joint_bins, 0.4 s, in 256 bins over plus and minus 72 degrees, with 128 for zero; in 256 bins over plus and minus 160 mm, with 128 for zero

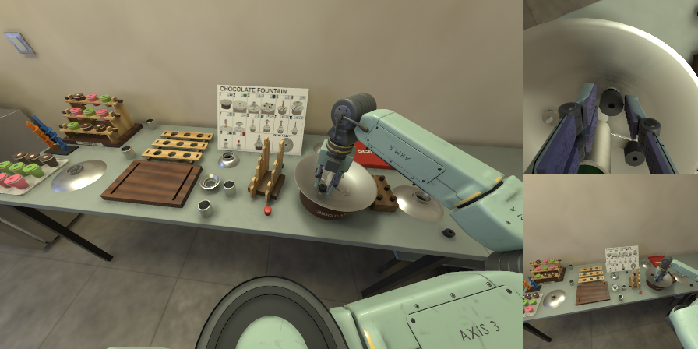R joints 79 101 -76 114 -74 97 58, 631 -145 126, 0 1 -100, 34 94 1, 30. Torso joints 617. Base. Camera 237 10 549, 70 9 -71, 12 -99 0

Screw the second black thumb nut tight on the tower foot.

130 137 122 128 133 119 182 37 128 128 128 128
